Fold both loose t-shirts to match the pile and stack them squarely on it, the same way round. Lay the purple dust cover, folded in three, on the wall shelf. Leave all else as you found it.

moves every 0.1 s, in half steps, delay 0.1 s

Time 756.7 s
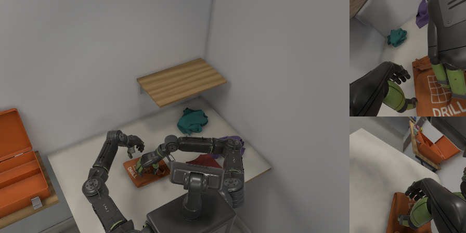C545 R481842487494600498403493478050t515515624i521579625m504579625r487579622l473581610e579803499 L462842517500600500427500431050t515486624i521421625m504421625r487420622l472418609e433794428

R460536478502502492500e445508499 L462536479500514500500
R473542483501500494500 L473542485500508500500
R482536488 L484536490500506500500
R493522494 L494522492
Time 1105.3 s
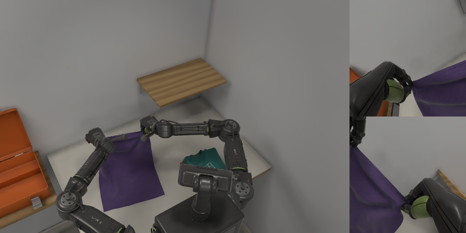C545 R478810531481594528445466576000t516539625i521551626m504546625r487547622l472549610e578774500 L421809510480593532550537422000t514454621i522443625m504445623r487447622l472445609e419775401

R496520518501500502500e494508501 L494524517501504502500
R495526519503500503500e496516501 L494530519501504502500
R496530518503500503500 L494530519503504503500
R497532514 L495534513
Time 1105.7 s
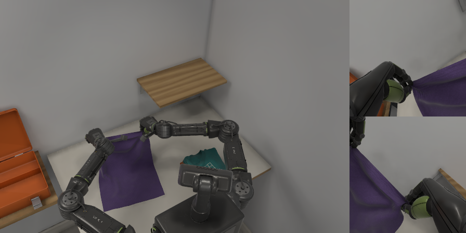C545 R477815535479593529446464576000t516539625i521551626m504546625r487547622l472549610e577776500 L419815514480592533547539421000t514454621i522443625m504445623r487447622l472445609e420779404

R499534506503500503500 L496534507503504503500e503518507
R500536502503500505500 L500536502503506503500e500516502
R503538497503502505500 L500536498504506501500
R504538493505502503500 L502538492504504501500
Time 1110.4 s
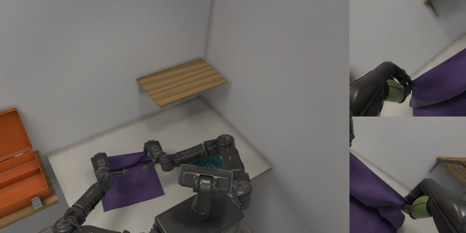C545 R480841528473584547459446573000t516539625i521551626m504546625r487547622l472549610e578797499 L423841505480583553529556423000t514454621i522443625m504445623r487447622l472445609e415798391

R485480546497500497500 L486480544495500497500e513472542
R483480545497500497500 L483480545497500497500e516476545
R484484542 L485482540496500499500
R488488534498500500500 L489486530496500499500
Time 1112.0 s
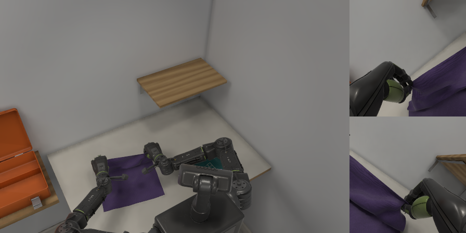C545 R481849526472580553462440571000t516539625i521551626m504546625r487547622l472549610e576805497 L425849502481579559524562425000t514454621i522443625m504445623r487447622l472445609e416808384

R509526478505502503500 L509526478506502501500e505526481
R506518483 L508518485
R504508491501500502500 L504508493502500500500
hold
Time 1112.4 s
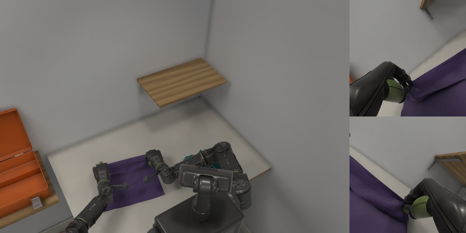C545 R482854522471578556464437569000t516539625i521551626m504546625r487547622l472549610e576809496 L426854498481577562523564427000t514454621i522443625m504445623r487447622l472445609e417812381

L500498498
R502498500
hold
L502498499
hold
L502500499
hold
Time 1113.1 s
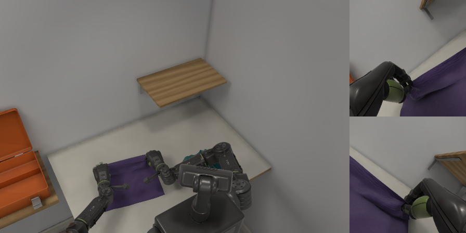C545 R483854522471578556464437569000t516539625i521551626m504546625r487547622l472549610e576809496 L426854498481576562523565427000t514454621i522443625m504445623r487447622l472445609e417812381

hold
hold
R505498489499502498500 L504498491498500500500
R509500478 L508498483496498499500
R511502472497502497500e496500499 L509498479496498499500
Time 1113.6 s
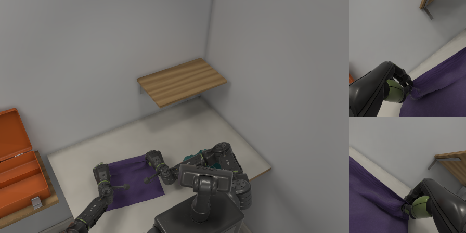C545 R483854520472578555464438570000t516539625i521551626m504546625r487547622l472549610e576809496 L427855497481577561523564427000t514454621i522443625m504445623r487447622l472445609e416812380

R510502476495504497500t501522491m500495497e494498501 L508500481494498499500t503490496
R506498485491504496500t500515494i500493497m500501499r500505500l499504500e495492503 L505498489490498498500t502497499i499506498m500498501r500497500l500497500
R504498493487502493500t499500498i500505499m500511500r499514502l498513501 L501496496484498496500t502509502i499498500m500493502r500492500l500493500
R502494499480502489500t499490499i500513500m500521502r500516500l499517500 L500496500477498493500t501517503i499492500m500490502l500490500
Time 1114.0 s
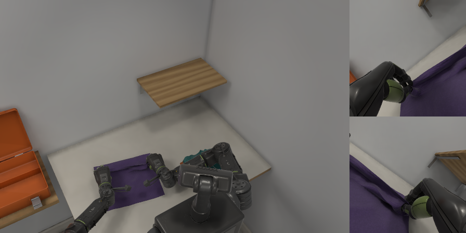C545 R485855516475581552464442573000t516539625i521551626m503546625r487548622l472550610e575809496 L428855494481580557525560424000t514454621i522443625m504445623r487446622l472444609e415810379

R500496498472502487500t498488500i499515500m500517501r501511500l500512500 L502496499472500489500t501519503i499491500m500490501r500491500l500491500
R500494498470502487500t499488501i500512500r501507499l501506499 L501494496469500491500t501515502i499493500m500492501r500494500l500494500
R503496497471504485500t500495501i500504500r500504499l501504499 L501494496469498491500t500507501i500496500m499495501
R502496499476504488500 L502496499473498492500t500501501r500498500
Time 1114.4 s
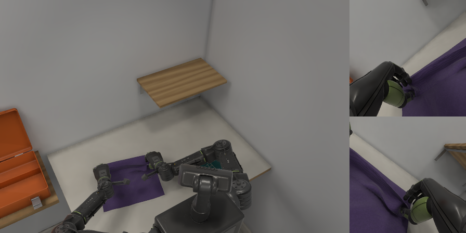C545 R485855515484593534461462584022t515529624i521566626m504565626r488564622l472565609e575804497 L428855493487592537530540413024t515473624i521433625m504434625r487435621l472433609e413798385

R500496498481502492500t500495500i500504500m500505500r500507500l501507500 L502498499479500493500t500505500i500493500m500491500r500493500l501493500
R501496496487500495500t500492500i500507500m500508500r500509500l500508500 L501498496485500494500t500506500i500491500m500489500r500491500l501492500
R499496494489500495500l500507500 L501496494487500495500i500491500m500492500r500493500
R503500488487502493500e489488502 L503498488485500494500m500497500l500497500e501472515
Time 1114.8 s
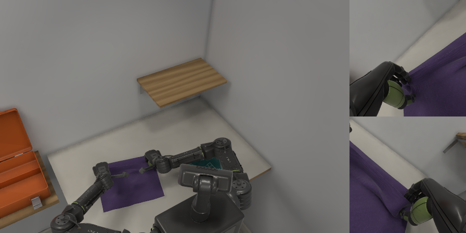C545 R485855514490597521460476589033t515523624i521571626m504571625r487572622l472573609e574802498 L428855492492597524532525409038t515478625i521425625m504424625r487428622l473426609e414793389

R504500484483502492500r500501500 L502500484481498494500
R505500479479502491500 L503500480479498493500i500502500m501502500
R506500475479504491500 L506500475477498493500i500504500m500503500
R507498469479504491500 L507498471477500493500i500505500m500503500
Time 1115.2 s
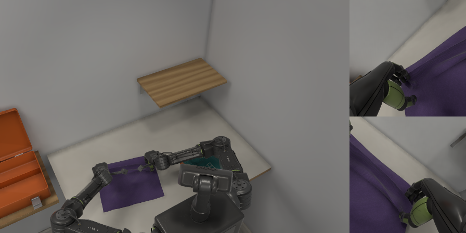C545 R486856510496600508460491591038t515520624i521573626m504573626r487574621l472576609e572800498 L428855488497599510534510407041t515480625i521423625m504424626r487426622l473425609e414787391

R510498465481502492500t500497500i500503500m500503500r500503500l500503500 L508498467479500493500t500503500i500501500m500499500r500497500l500497500
R509496461485500492500 L509498461483498494500i500499500
R512498458489502495500 L512498458487498495500i500498500
R514498450493502496500 L514498450492500498500i500498500
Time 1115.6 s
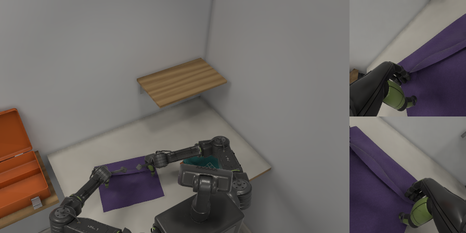C545 R488855501502600495462505592043t515518624i521576626m504576626r487576621l472578609e571800498 L430855480502600495535495406043t515482625i521425625m504424626r487424622l473422610e413785389

R517498444e496502499 L517496444496500499500
R516496448498500500500e496502499 L516496448
R513494460498500500500e496502499 L513494460498500500500
R513486472e500494502 L511484470
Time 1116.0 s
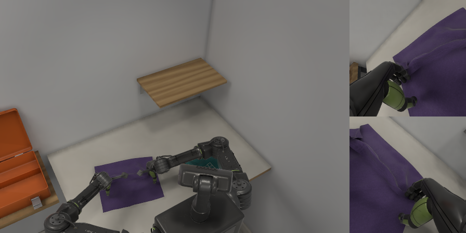C545 R491855491503600493462508592044t515517624i521576626m504576626r487577621l472578609e570801498 L433855469503600493535492407044t515482625i521424625m504424626r487424622l473422610e410784381

R513470478 L507470477502500500500
R516450475504500501500e501492502 L509450471504500501500e493474470
R518440467503500503500e497478503 L511440463504500501500
R517446469503500503500e495470505 L510446467
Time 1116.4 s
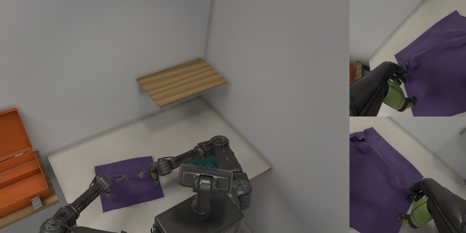C545 R493849486503600494462507592044t515517624i521576626m504576626r487577621l472578609e571799498 L435849464502600494535493407044t515482625i521424625m504424626r487424622l473422610e409781376

R513460478 L507460477502500500500
R507480489 L505478489
hold
hold
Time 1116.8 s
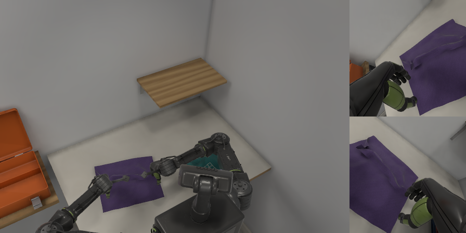C545 R495841481502600495462505592044t515517624i521576626m504576626r487577621l472578609e570795499 L436841459502600496535495407044t515482625i521424625m504424626r487424622l473422610e409778371

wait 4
R502498499
hold
hold
Rt500504500i500498500m500499500r500498500l500498500 L503496505498506501500t500511500i500489500m500489500r500489500l500489500
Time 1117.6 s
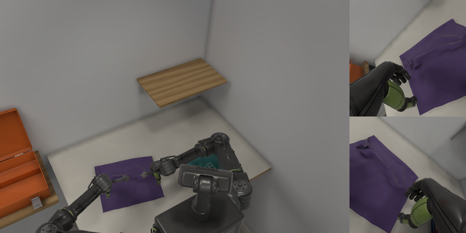C545 R495841481502600495462505592044t515517624i521576626m504576626r487577621l472578609e570795499 L436841459502600495535495407044t515482625i521424625m504424626r487424622l473422610e409778371

R502498499t501509499i500495499m500497499 L503494513494512501500
R503500497t500503500i500498500m500499500 L503492523490518500500
R505500497502500500500t500499500m500499500 L505492530486522499500l500498499
R505500497i500502500 L505492532486524499500r500499500
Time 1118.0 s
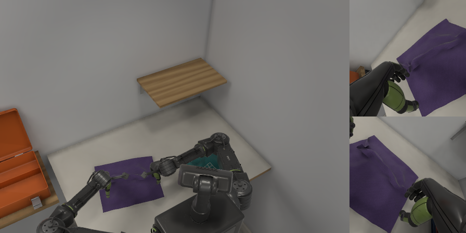C545 R496841481502600496462505592037t515522624i521573625m504575625r487575621l472577609e570795499 L436840463502599487523487404065t515493625i521413625m504413626r487413622l473412609e410776377

R503498497t500497500 L505494532485526501500
R503498495500502500500 L503494531485526501500
R504498493 L503496531486524499500
R504500493 L501498531486524499500
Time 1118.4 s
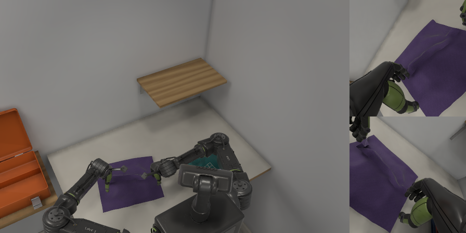C545 R496841480502600496463504593040t515519624i521574625m504575625r487575621l472577609e569795499 L437839469499598478507478403066t515494625i521413625m504413626r487413622l473414610e411775384

R503500495502500500500t500501500r500499500l500499500 L501498533486526499500t500502500i500498500m500498500r500498500l499495498
R503500495t500505500i500498500m500498500 L501498533488526499500
R504500493t500501500i500501500m501500500 L499498533487524501500r500498500
R504500491500502502500t500504500i500498500m500498500 L496508534487522503500m500499500
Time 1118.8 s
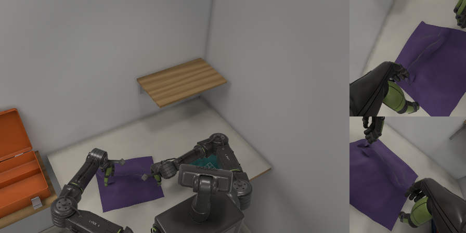C545 R496842479502600497463504593037t515522624i521574625m504573625r487574621l472576609e569796499 L436839477494594467486466407069t515495625i521411625m504411626r487411622l473413610e417776398

R505502489t500499500i500500501m500499500r500499500l500499500 L497518538489520504500
R505502489500502500500t500504500i500497500m500498500 L498528534489518502500e534516557
R505502489500502500500t500499500i500499500 L498532524491516502500e530518548
R505504489502504500500e492496500 L497538512495510503500e518520531
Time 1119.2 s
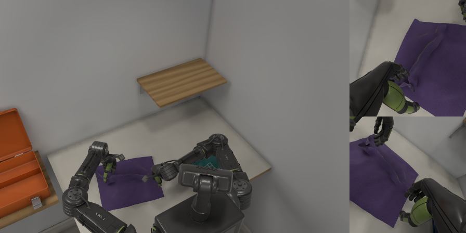C545 R497842477501600497464504593034t515523624i521572626m504572625r487573621l472575609e568797498 L435844484489591461475459412070t515495625i521411625m504411626r487410622l473413610e422778407

R505504489e490490500 L498540501
R502502490502502500500m500501500e495486503 L497532497
R503502495502502500500e496488501 L499524496
R503500497e498492501 L498514489500500500500
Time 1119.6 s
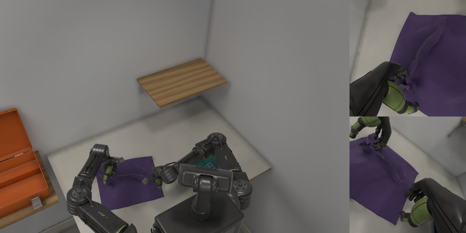C545 R498844475501600498466502594036t515522624i521572625m504572625r487573621l472575609e566795498 L434852484487591460473458414070t515495625i521411625m504411626r487410622l473413610e424782410

L496504483
R501500496 L493498476
R501502496502500500500 L491496469
R503502497 L490496465
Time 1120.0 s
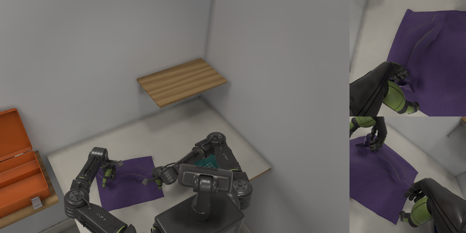C545 R498844475501600499467501594036t515522624i521572625m504573625r487573621l472575609e566794498 L433853480487591460473458414070t515495625i521411625m504411626r487410622l473413610e421783406

R503500497 L492498465
R503500497500502500500 L491498467
R501500496 L491498467
R501500496 L492496465
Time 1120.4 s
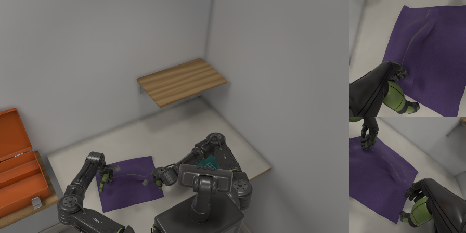C545 R498844475501600499467501595036t515522624i521572625m504573625r487573621l472575609e566795498 L431853473487591460473458414070t515495625i521411625m504411626r487410622l473413610e418782401

R503500497 L492496465
R503500497502500500500 L491498467
R503500497 L491498467
R503500497e500494502 L489498467
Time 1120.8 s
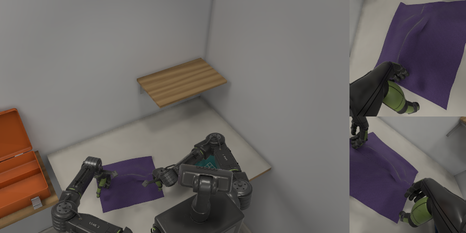C545 R498845474501600500467500595036t515522624i521572625m504573625r487573621l472575609e565795498 L428853465487591460473458414070t515495625i521411625m504411626r487410622l473413610e414782392

R503500497e498488501 L491498467
R503500497e496484501 L494498474
R503500497500502502500e496482501 L496494481t500495500i500506500m500505500r500505500l500502500
R502500499 L501486486504494499500t500490500l500502500
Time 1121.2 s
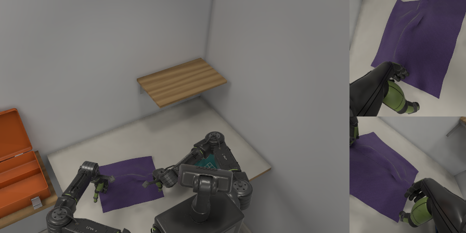C545 R498845473500600500468500595036t515522624i521572625m504573625r487573621l472575609e564792498 L426853460487591460473458414068t515495625i521412625m504411626r487411622l473413610e412781387

R502500499500500500500 L507478487509488498500m500505500r500505500l499501499e492484472
L510468484515482499500t500497500i500505500m500505500r500505500l499498499
R503500497 L513464480519476498500t500498500i500504500m500505500r500505500l499496498
R503500497 L513466478519474496500t501497499m500501499l499500498
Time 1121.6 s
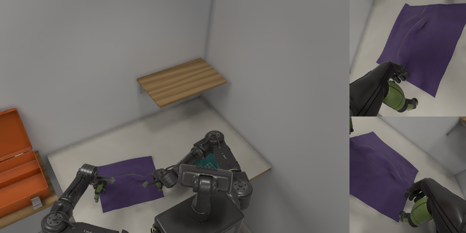C545 R498846473500600500468500595036t515522624i521572625m504573625r487573621l472575609e564792498 L428848457491594466482465408054t515487625i521418625m504417626r487417622l473418611e410779381

R503502497 L511472480519474496500t500497500i500504500m500505500r500504500l499496498
L510482482519472498500t500496500i500505500m500505500r500505500l499504498
R502502499 L512490484519472498500t500496500i500505500r500505500l500507499
L514496485519474498500t500496500i500505500m500505500r500505500l500504500
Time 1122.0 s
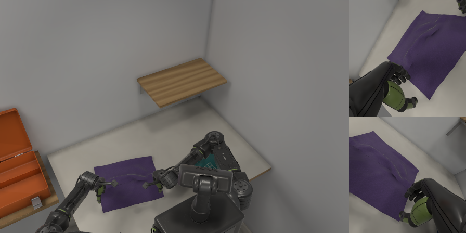C545 R498846473500600500468500595036t515522624i521572625m504573625r487573621l472575609e564792498 L430844454499598480501480402045t515483624i521423625m504423625r487423622l472419609e409778369

R505500497 L515500487518472502500t500496500m500504500l500505500
R505500497 L519506490518472504500t500495500i500503500m500502500
R502502499 L520512492518472502500t500498500i500501500m500501500r500501500l500503500
L517514496514478501500t500494499i500504500m500502500
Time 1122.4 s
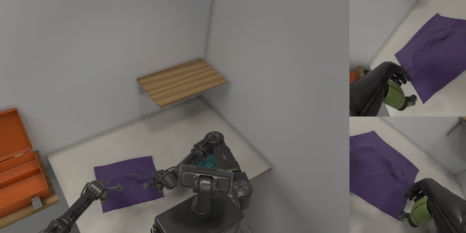C545 R499847472500600500468500595036t515522624i521572625m504573625r487573621l472575609e564793498 L433845452500600495524495403036t515478624i521428625m504427625r487427622l472425609e408781362

R502500499 L513510499510484500500t500501500i500499500m500501500
L508504500506490501500i500499500
hold
hold
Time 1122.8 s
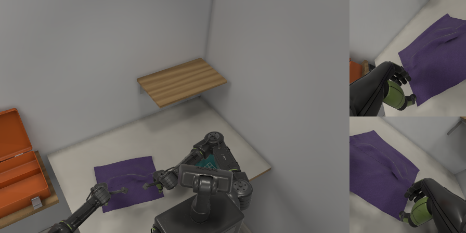C545 R498847472500600500468500595036t515522624i521572625m504573625r487573621l472575609e564793498 L435847452499600500532500405035t515478624i521428625m504428625r487427622l472425609e408783361

R502504499 L502506499
R502512499 L502514499
R502522499 L504522499e500502508
R502528499 L504526499
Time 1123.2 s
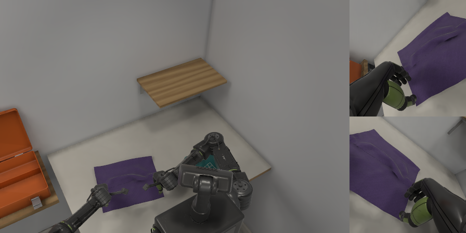C545 R499849472500600500468500595036t515522624i521572625m504573625r487573621l472575609e564794498 L435849452499600500532500405036t515479624i521428625m504428625r487427622l472425609e408784362

R502530499 L504530499
R502528499 L504530499
R503524497 L504524499
R502516499501500502500 L504516499500502498500
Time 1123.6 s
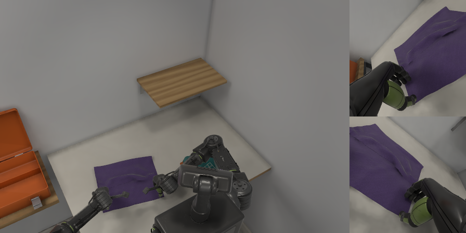C545 R499856472501600500468500595036t515522624i521572625m504573625r487573621l472575609e564798497 L435857452499600500532500405036t515479624i521428625m504428625r487427622l472425609e408787363

R502508499 L504508499
hold
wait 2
R502500500
R502502500 L502500499
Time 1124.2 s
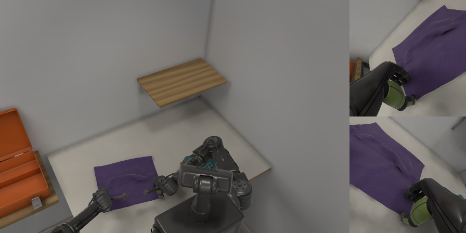C545 R499858472500600501468499595036t515522624i521572625m504573625r487573621l472575609e564799497 L436858452500600500531500405036t515479624i521428625m504428625r487427622l472425609e408787363

R502504500 L502504499
R502504500 L502506500
R502504499 L502504500
R502506499 L502504500
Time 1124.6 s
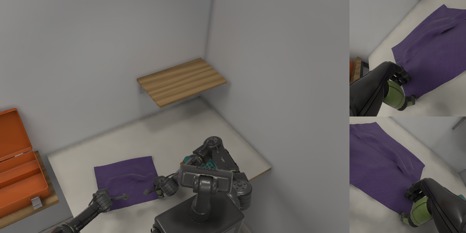C545 R498859472499600501468499595036t515522624i521572625m504572625r487573621l472575609e564800497 L436859451500600500531500405036t515479624i521428625m504428625r487427622l472425609e408788363

L502504500
Rt500499500 L502506499
R502504500t500503500i500498500r500494500l500494500 L502506500t500496500i500502500m500501500r500506500l500506500
R501504502t501511498i500494499m500498500 Lt501489498i500505499m500503499
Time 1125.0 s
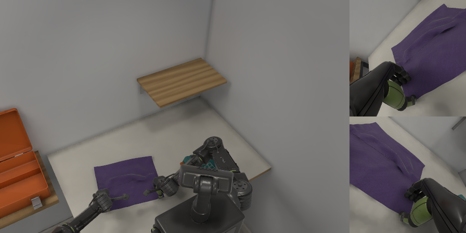C545 R498859472499600501468499595036t515522624i521572625m504572625r487573621l472575609e564800497 L436860452500600500531500405036t515479624i521428625m504428625r487427622l472425609e408788364

R501504504t501518496i500491498m500496499 L500504502t502481496i499509498m500504499
R501504504t502519495i500490498m500495499r500497500l501498500 L499504504t502480495i499510498m500505499r500503500l500503500
R501504504t501513496i500492498m500495499r500497500l501498500 L501504504t501486496m500504499r500503500
R501504502i500494499m500496500r500497500l500497500 L501502502t500492498i500506499m500504500r500503500l500503500
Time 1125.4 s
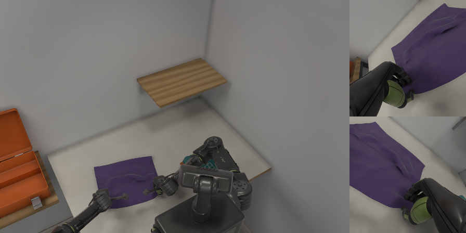C545 R498859473499600501468499595011t516539620i521563624m504567623r487567621l472569609e564800497 L435860453500600500531500405010t517461620i520437624m504434623r487433622l472432609e408788365

R501502502t500504499i500496499m500497500r500496500l500496500 L501502502t500496499i500505499m500504500r500504500l500504500
R501502502t500503500i500497500m500497501l500496500 L501504502t500497500
R501504502t500503500i500497500r500497500 L501504502t500497499i500504499m500503500r500504500l500504500
R501504504t500504500i500496500m500498501r500497500l500497500 L501504502t500496499i500504500
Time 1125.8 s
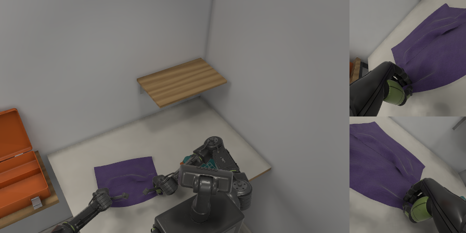C545 R498859474499600501468499595003t517543619i521559623m504562623r487563621l472564609e565800497 L435860454500600501531501405001t517456620i520441623m504439623r487438622l472436609e408788365

R501504504t500505499i500496499m500498500 L499504504m500502501r500503500l500503500
R501506506t500506498i500495499m500498500r500497500l500497500 L499506504t500495499
R501506506t500507498m500497500l500497500 L499506504t500494498i500505499m500502500r500502500l500502500
R501504506r500498500 L499506504t500493498m500502500r500502500l500502500
